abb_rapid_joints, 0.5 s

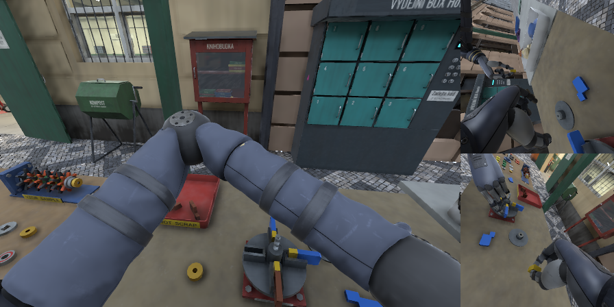R joints 117 59 -106 70 -48 83 122, 560 -361 1052, -1 0 -100, 34 94 -1, 0, tips 15 38 124, 16 58 125, 6 45 63, -10 42 56, -22 42 51. L joints 110 -2 -92 114 55 -82 42, 420 -144 1006, 59 26 -76, -39 92 1, 47, tips 15 -5 124, 15 -89 126, 6 -44 74, -10 -40 66, -22 -39 60. Torso joints 604. Base. Camera 136 30 1342, 82 30 -48, 34 -94 0
T_ROB_R: MoveAbsJ [116.5,59.2,-105.5,70.3,-48.3,82.6,121.6], vmax, fine, tool0;
T_ROB_R: g_MoveTo 0.0;
T_ROB_R: Set_thumb [14.8,37.9,123.9];
T_ROB_R: Set_index [15.8,58.5,124.8];
T_ROB_R: Set_middle [6.1,44.6,62.6];
T_ROB_R: Set_ring [-10.3,42.0,56.3];
T_ROB_R: Set_little [-21.8,41.6,50.7];
T_ROB_L: MoveAbsJ [109.9,-1.8,-92.2,113.8,54.5,-81.7,41.8], vmax, fine, tool0;
T_ROB_L: g_MoveTo 46.9;
T_ROB_L: Set_thumb [15.3,-4.5,124.3];
T_ROB_L: Set_index [15.5,-88.9,125.7];
T_ROB_L: Set_middle [6.4,-43.9,73.9];
T_ROB_L: Set_ring [-9.9,-40.5,65.8];
T_ROB_L: Set_little [-21.5,-39.0,59.6];
Set_torso [603.8];
Set_base [0.0,0.0,0.0];

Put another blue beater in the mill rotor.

T_ROB_R: MoveAbsJ [116.6,59.2,-105.4,70.3,-48.3,82.7,121.7], vmax, fine, tool0;
T_ROB_R: Set_thumb [18.0,63.8,112.6];
T_ROB_R: Set_index [20.9,33.7,112.9];
T_ROB_R: Set_middle [6.0,44.6,62.6];
T_ROB_R: Set_ring [-10.5,42.2,56.2];
T_ROB_R: Set_little [-21.4,41.6,50.5];
T_ROB_L: MoveAbsJ [82.9,-8.3,-95.5,108.0,26.6,-78.7,25.5], vmax, fine, tool0;
T_ROB_L: g_MoveTo 46.8;
T_ROB_L: Set_thumb [15.2,-4.6,124.3];
T_ROB_L: Set_index [15.5,-89.1,125.7];
T_ROB_L: Set_middle [6.4,-44.0,73.2];
T_ROB_L: Set_ring [-9.9,-40.1,65.4];
T_ROB_L: Set_little [-21.2,-39.1,58.9];
Set_base [0.1,0.0,0.0];
